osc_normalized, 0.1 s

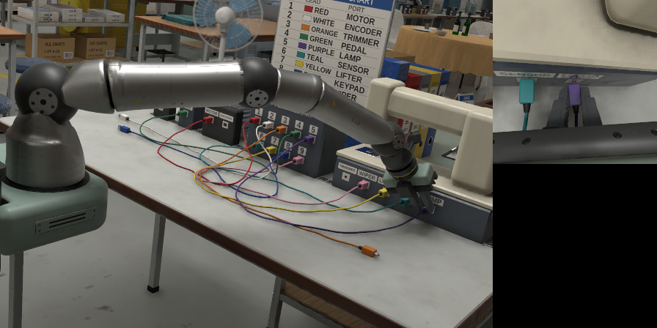R 765 -469 849, 58 -33 -75, 0 -92 40, 15. Base. Camera -615 -978 1364, 75 58 -32, 64 -76 14

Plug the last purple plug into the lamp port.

[0.019, 0.000, 0.000, 0.000, 0.000, 0.000, 1.00, 0.000, 0.000, 0.000]
